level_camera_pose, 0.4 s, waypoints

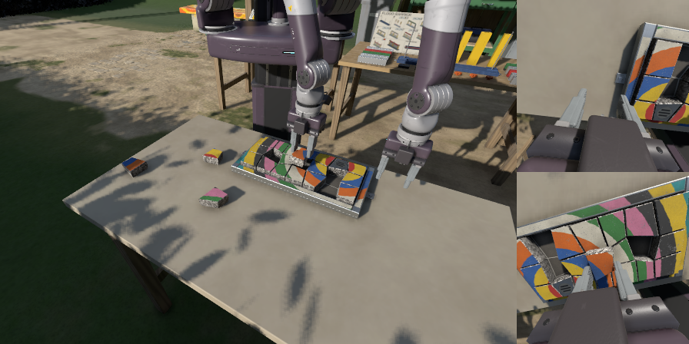R 129 438 623, -1 100 0, -83 -1 56, 41. L 360 452 510, 0 100 0, -84 0 54, 59. Base. Camera 1322, -1 64 76, 100 1 0
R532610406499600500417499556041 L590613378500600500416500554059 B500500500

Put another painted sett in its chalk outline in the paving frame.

R534610406499600500417500556029 B500499500
